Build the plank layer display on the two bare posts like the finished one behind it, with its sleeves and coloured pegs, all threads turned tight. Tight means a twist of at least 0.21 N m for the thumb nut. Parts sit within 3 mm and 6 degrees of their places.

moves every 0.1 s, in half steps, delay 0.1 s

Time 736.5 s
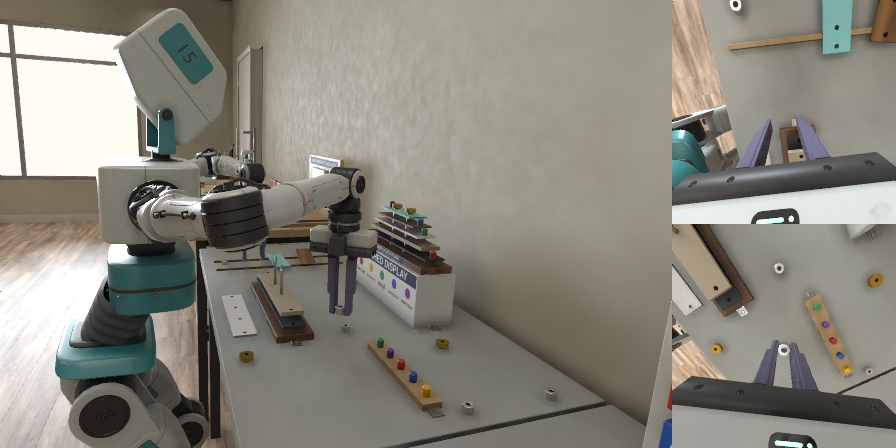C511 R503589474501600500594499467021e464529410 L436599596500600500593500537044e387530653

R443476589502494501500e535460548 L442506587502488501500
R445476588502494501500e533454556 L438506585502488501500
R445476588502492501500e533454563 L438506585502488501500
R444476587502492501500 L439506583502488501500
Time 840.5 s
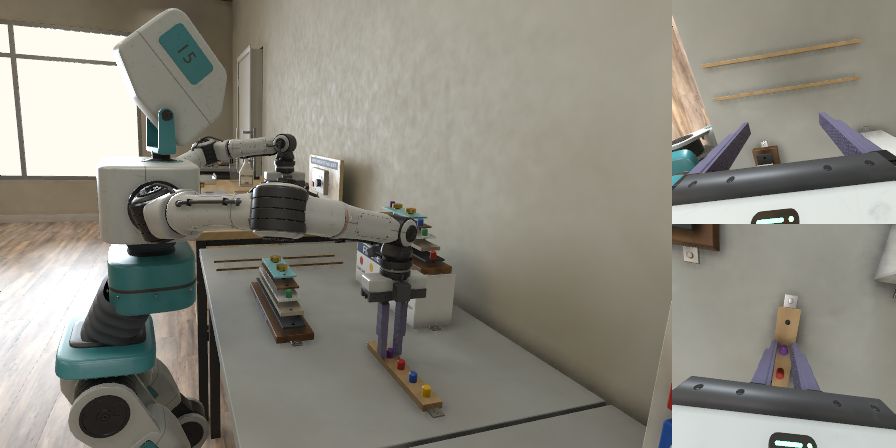C511 R531613474500600500595500532015e477529425 L458576628500600500595500532128e387520650

hold
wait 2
R499470502
R495436507
R480420522
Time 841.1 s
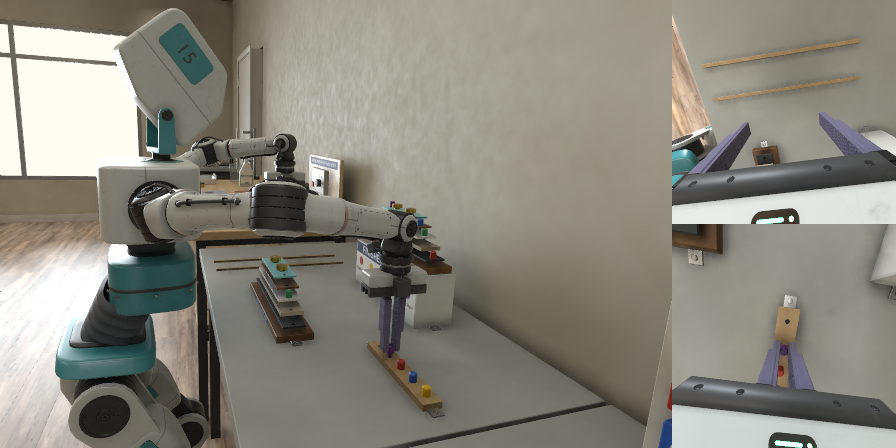C511 R531609474500600500595500532015e477529425 L458576628500600500595500532128e387520650

R465424540
R449442557
R438460570e504472517
R432472574e506472522
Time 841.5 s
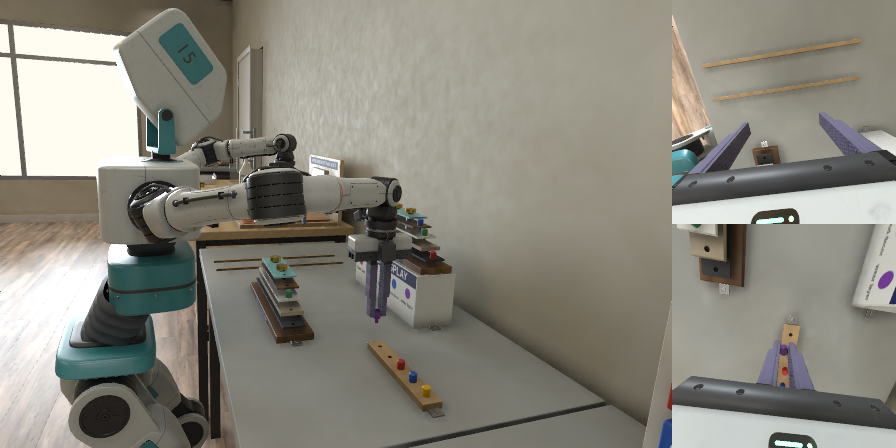C511 R522594484501600500595500532015e476524425 L458576628500600500595500532128e387520650

R433476577e509474527
R433476577
R433474577
R431476576
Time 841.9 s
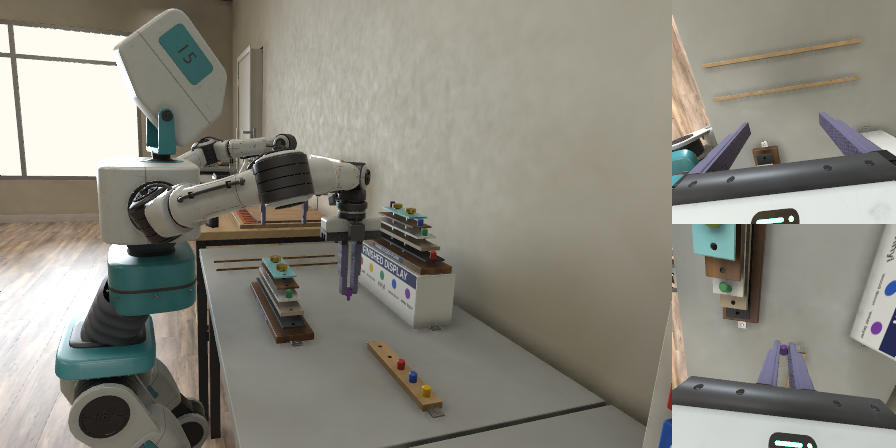C511 R507588501500600499595500532015e478518431 L458576628500600500595500532128e387520650

R431476576
R433476577e510464556
R433476577e506462561
R433476577e504468564
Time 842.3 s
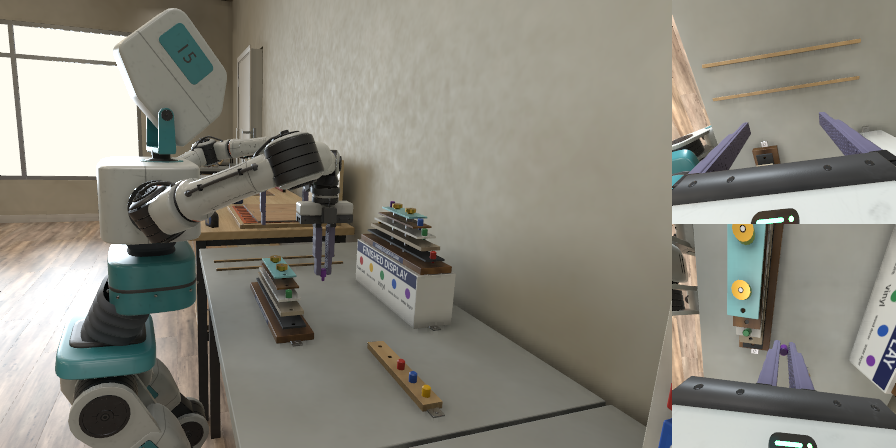C511 R492583518500600499595500532015e481511443 L458576628500600500595500532128e387520650

R433476577e503470568
R433476577e499468573
R433476577
R433476577
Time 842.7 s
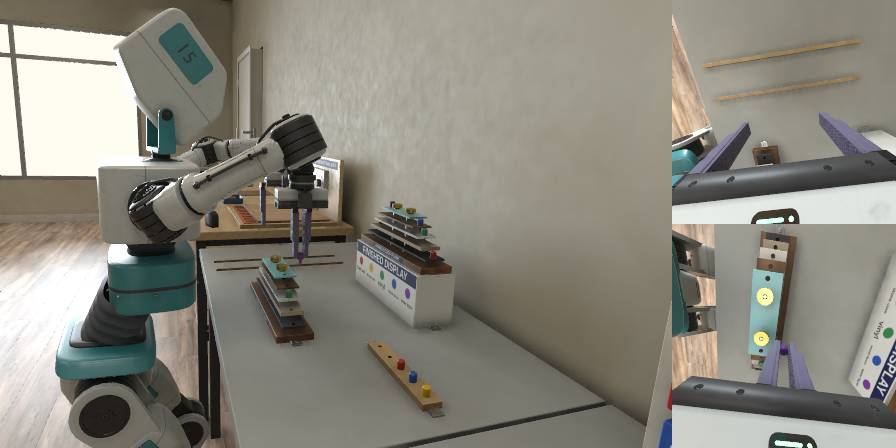C511 R477577535500600499595500532015e481503459 L458576628500600500595500532128e387520650

R434476575
R438478570
R446484560e477480562
R464504542
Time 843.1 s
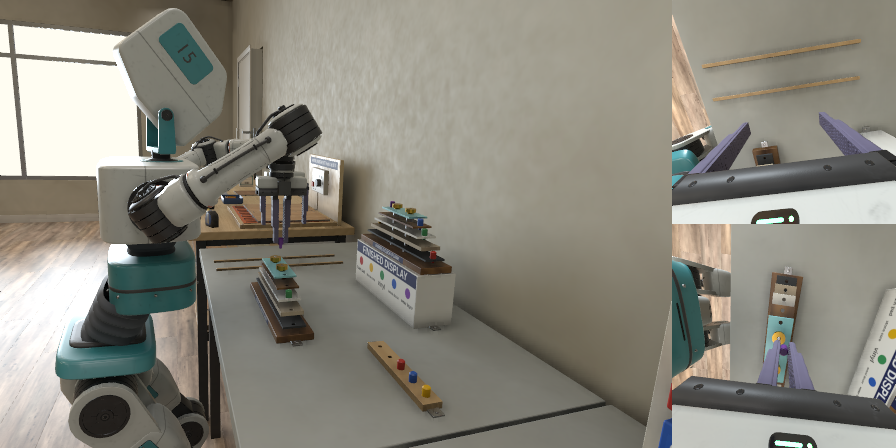C511 R462572551500600499595500532015e478498477 L458576628500600500595500532128e387520650

R480522522
R493518508
hold
hold
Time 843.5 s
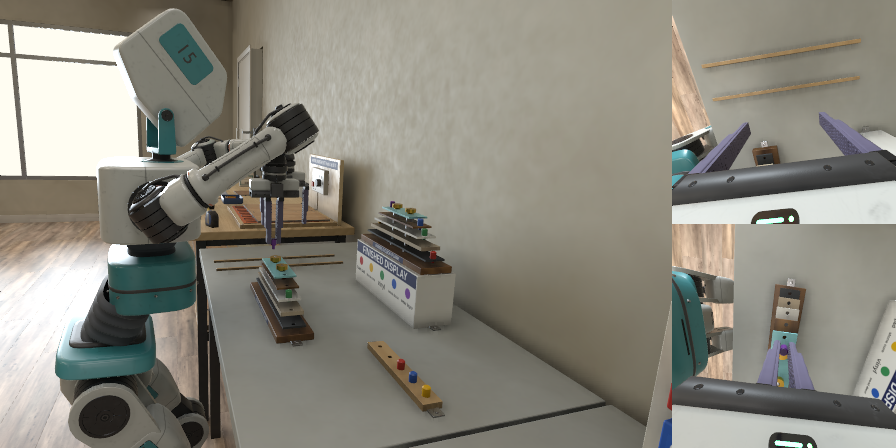C511 R458575556500600499595500532015e476497484 L458576628500600500595500532128e387520650

hold
R499518508
R497534514
R497534512
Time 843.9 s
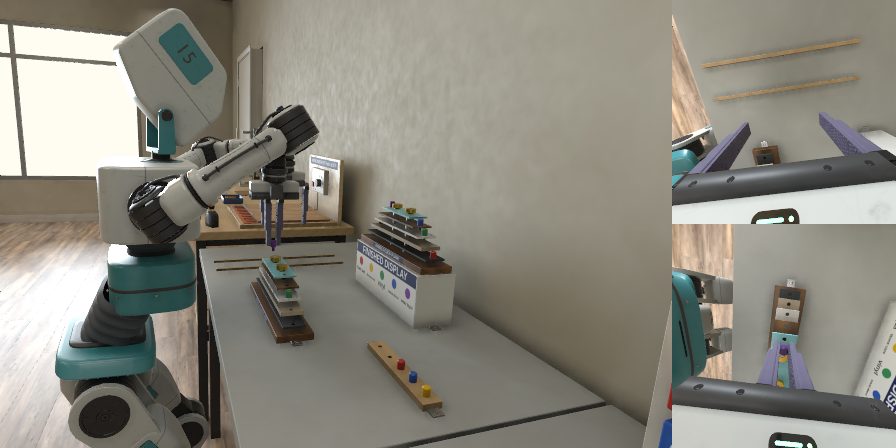C511 R458578557500600499595500532015e477498485 L458576627500600500595500532128e387520650

R499528504
R500522500
R500518500
hold
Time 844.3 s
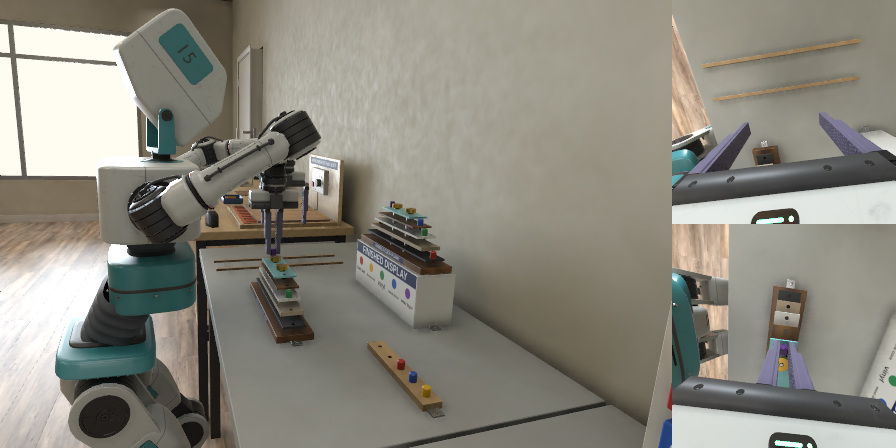C511 R458583558500600500595500532015e478501487 L458576628500600500595500532128e387520650

hold
R501500498
hold
R500502500
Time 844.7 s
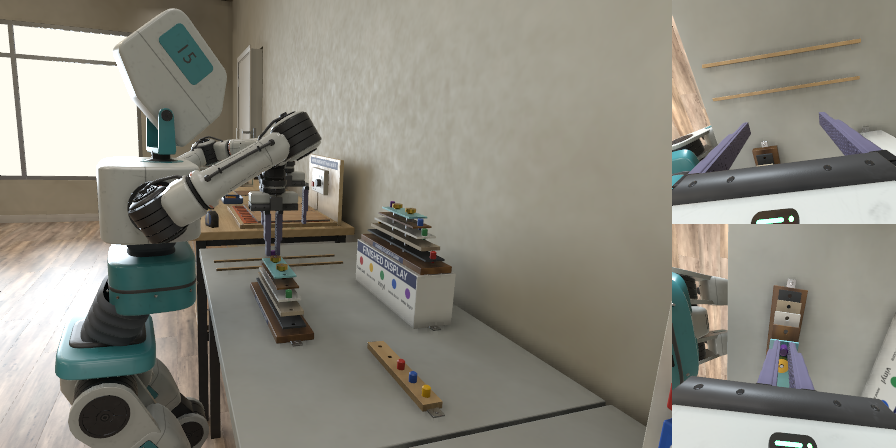C511 R458584558500600500595500532015e478501487 L458576628500600500595500532128e387520650

R500506500
R500510500500500500519
R500508500
hold
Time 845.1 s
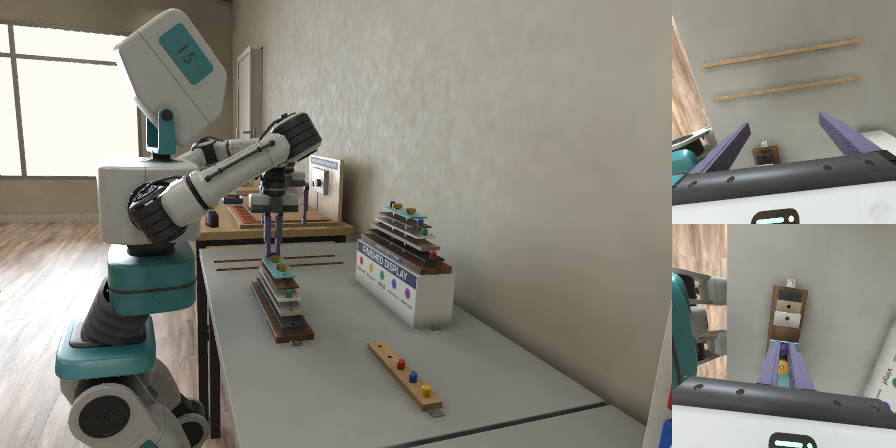C511 R458586558500600500595500532015e478502488 L458576628500600500595500532128e387520650

hold
hold
hold
R500496500
R503472499
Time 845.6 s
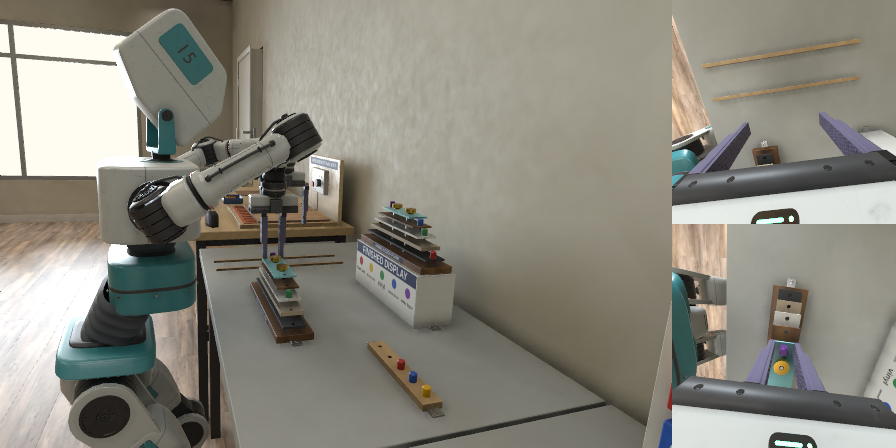C511 R458586558500600500595500532034e478502488 L458576628500600500595500532128e387520650

R509450493
R529456477
R549476459500500500505
R567496445e514504432
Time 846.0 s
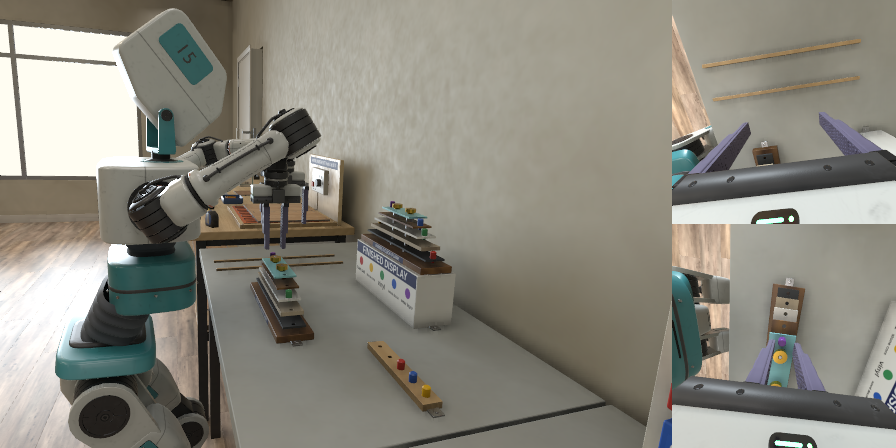C511 R461578555500600500595500532034e478500483 L458576628500600500595500532128e387520650

R577506436
R579510431
R578512430
R576512429
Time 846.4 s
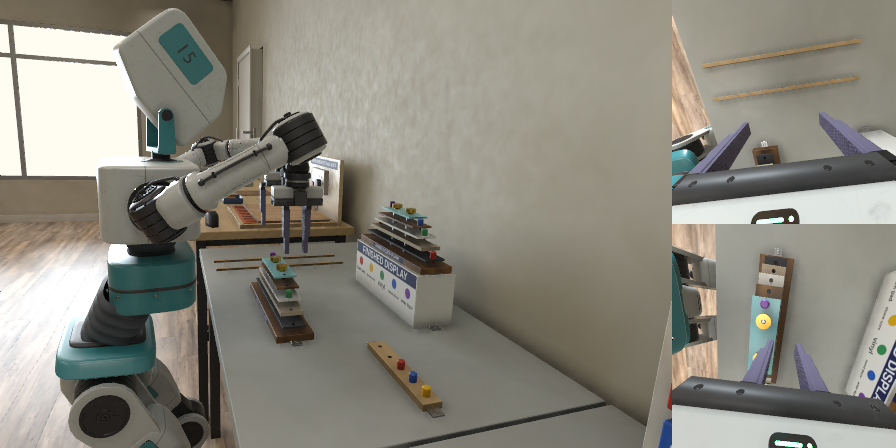C511 R477578542500600500595500532039e482503467 L458576628500600500595500532128e387520650

R575514426
R572516423e497522432
R568516422e492520434
R566516421e491524436
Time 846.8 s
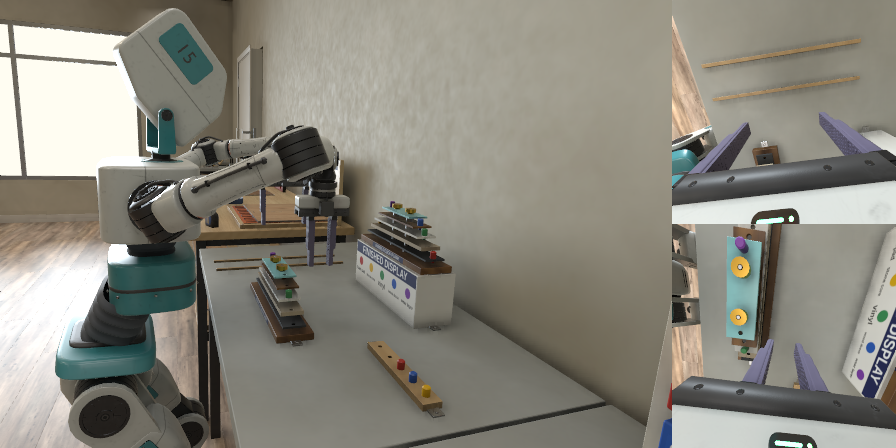C511 R494582525499600500595500532039e482509451 L458576628500600500595500532128e387520650

R563520418e490526440
R561522417e486526443
R558522415e485528447
R554522414e484528448
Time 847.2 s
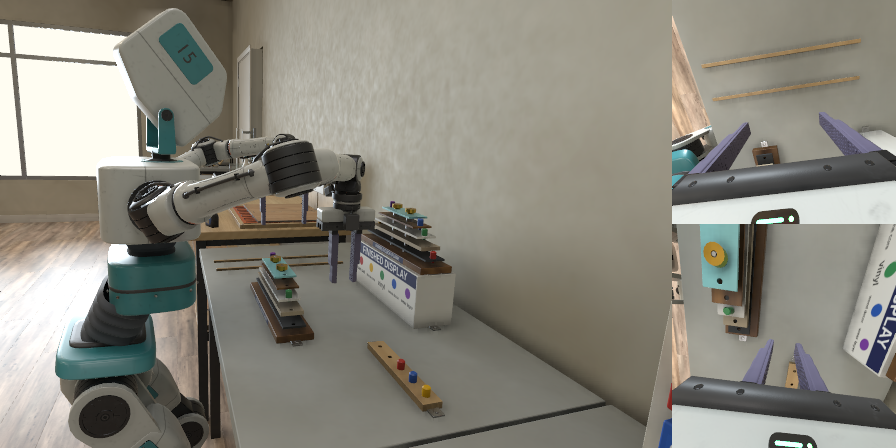C511 R508586507500600500595500532039e480515437 L458576628500600500595500532128e387520650

R553524411e483526452
R553524411e482524458
R552524413
R554522414
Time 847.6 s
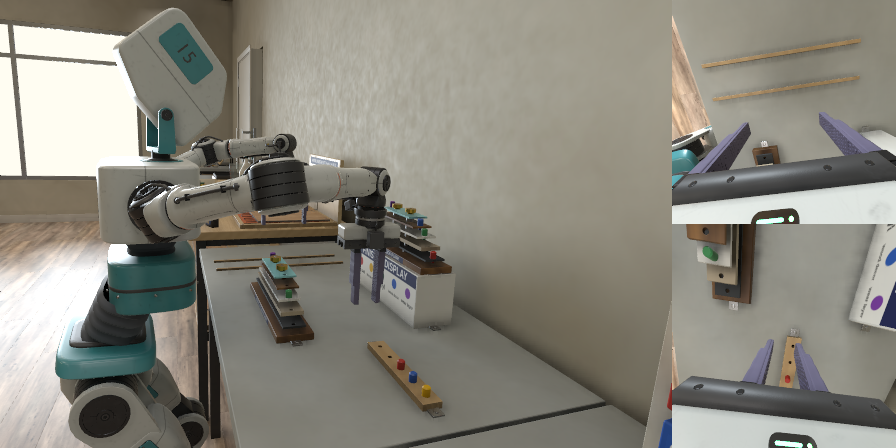C511 R520591487500600500595500532039e476521426 L458576628500600500595500532128e387520650

R554522414
R550524417
R545524425
R532528448
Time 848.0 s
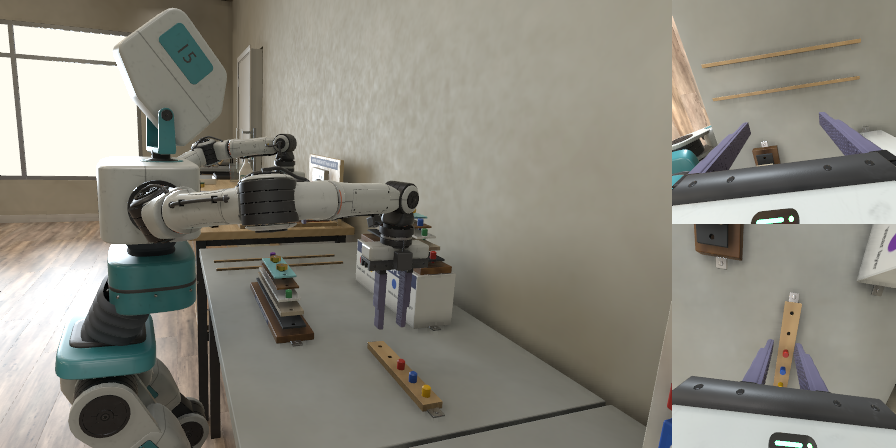C511 R531596468499600500595500532039e473526421 L458576628500600500595500532128e387520650

R517530473
R507520488
hold
hold
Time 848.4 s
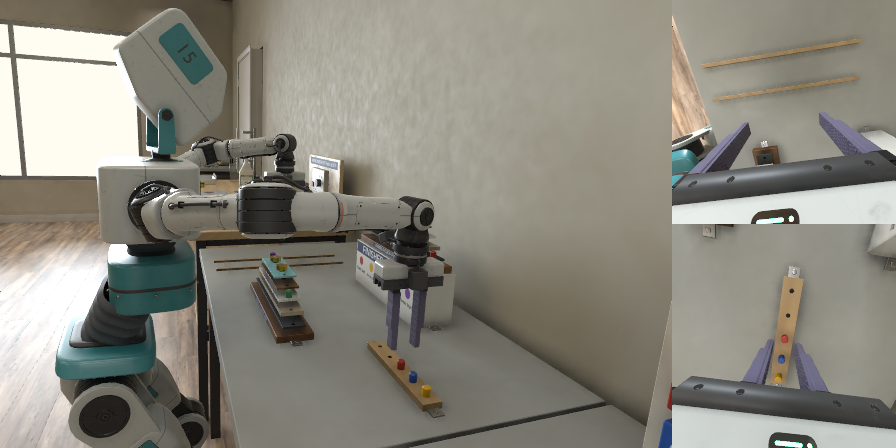C511 R536602460500600500595500532039e473529420 L458576628500600500595500532128e387520650

R499500502
hold
hold
R501522503e501498503
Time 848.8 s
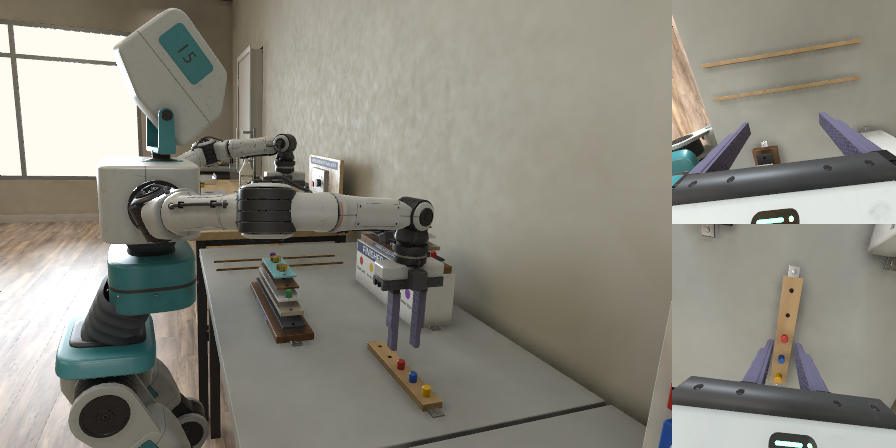C511 R536602460500600500595500532039e473529420 L458576628500600500595500532128e387520650

R501544503
R500548500
R500540500
R500526500
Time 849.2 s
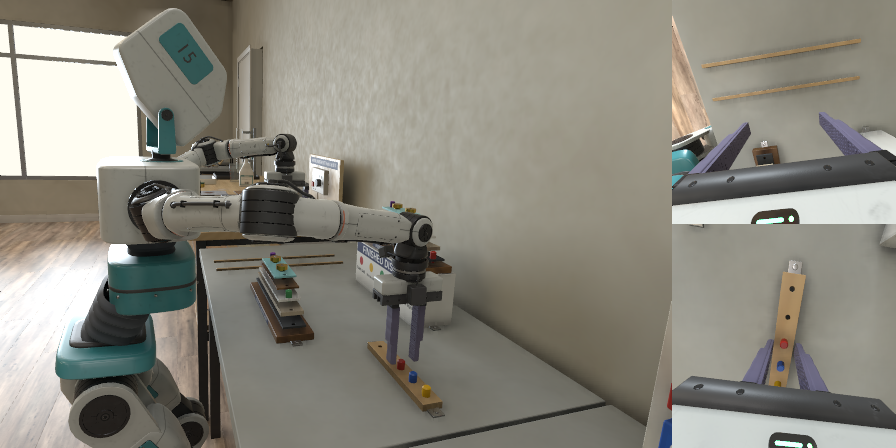C511 R536611460500600500595500532039e474530420 L458576628500600500595500532128e387520650

R500514500
R500506500
hold
hold
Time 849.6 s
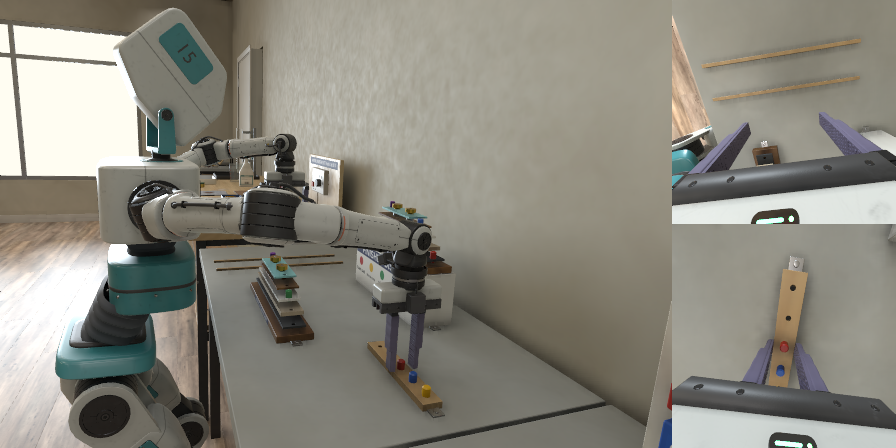C511 R536613460500600500595500532039e474531421 L458576628500600500595500532128e387520650

R500500500500500500461
hold
hold
hold
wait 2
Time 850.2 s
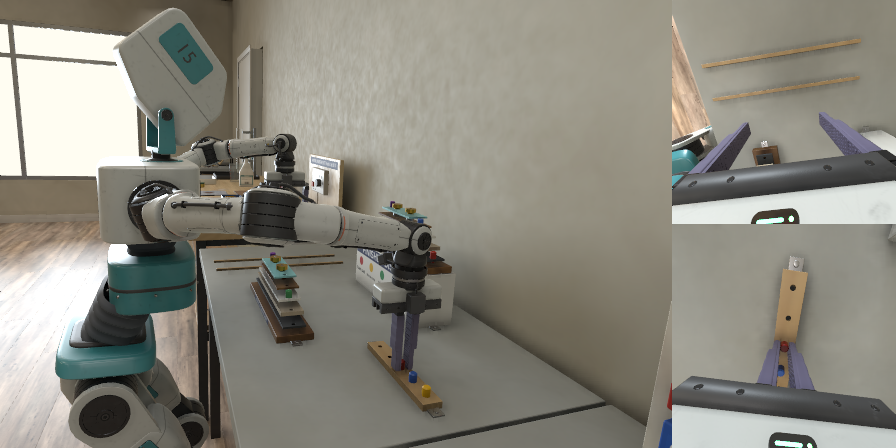C511 R536614460500600500595500532015e474531421 L458576628500600500595500532128e387520650

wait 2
R497470501
R491444505
R469444518
R444460532
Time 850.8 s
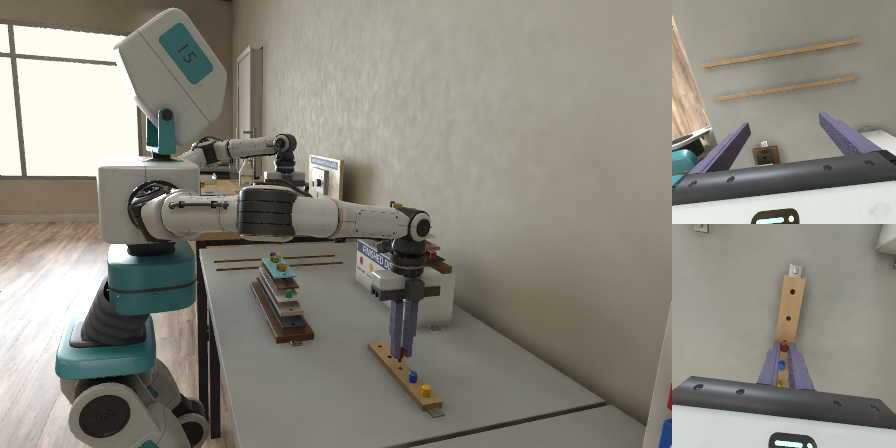C511 R534606461500600500595500532015e473530420 L458576628500600500595500532128e387520650

R427474542
R416482548e481494482
R411484551e483490484
R411484551
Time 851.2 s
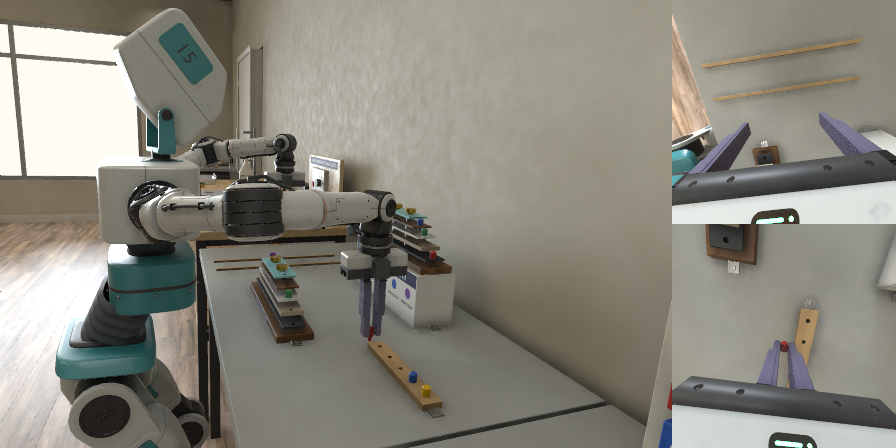C511 R518600471501600500595499532015e469528415 L458576628500600500595500532128e387520650

R411484551
R410484552
R410484552
R413486551
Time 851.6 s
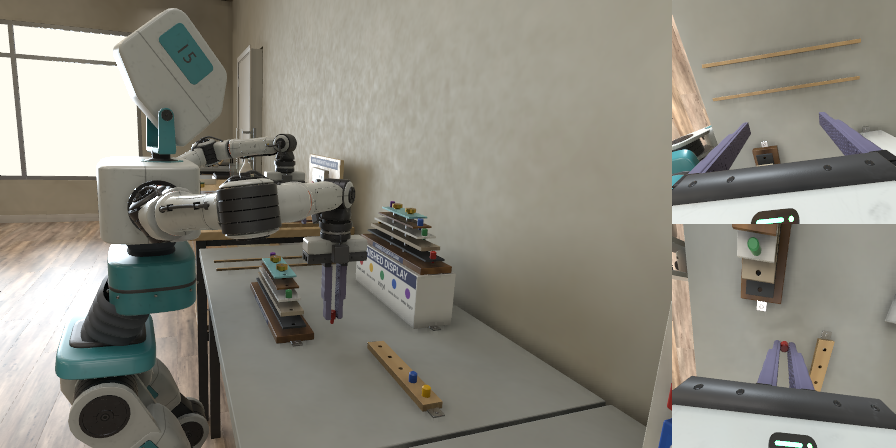C511 R498596483501600499595499532015e467527414 L458576628500600500595500532128e387520650

R421488546
R432492540e512478520
R455508527e509484514
R477524514
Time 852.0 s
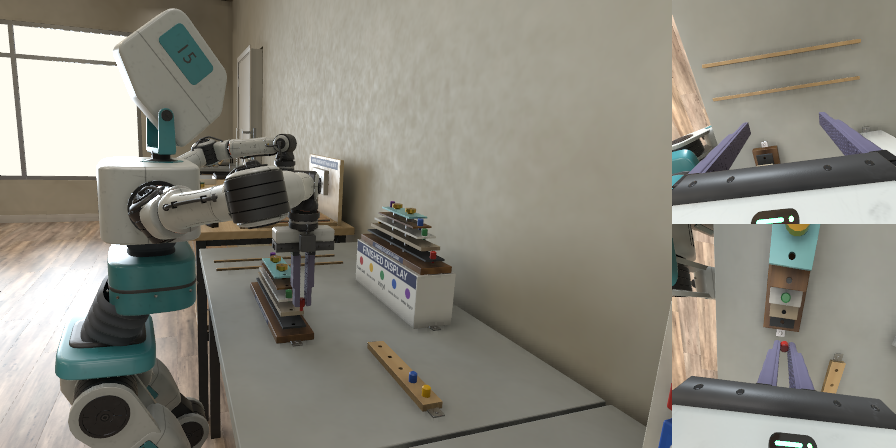C511 R482594492501600499595500532015e470523418 L458576628500600500595500532128e387520650

R491522505
hold
hold
hold
R494516519
